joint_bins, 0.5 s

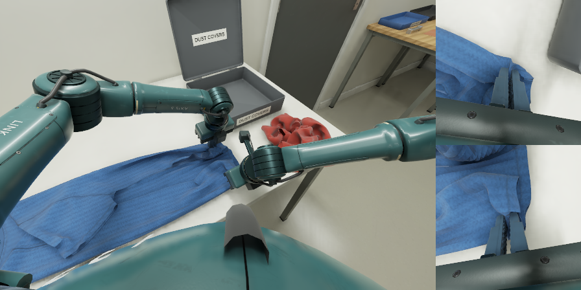R joints 83 25 -115 112 -137 54 -109, 425 -14 819, 39 27 -88, 58 -81 0, 7. L joints 82 13 -106 72 -105 72 -81, 546 73 819, 18 13 -98, 57 -82 0, 3. Torso joints 394. Base. Head 6 49. Camera 106 8 1319, 66 7 -75, 10 -99 0

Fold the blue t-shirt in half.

135 128 131 134 141 133 125 18 133 132 132 130 135 132 122 0 128 128 128 128 128 128
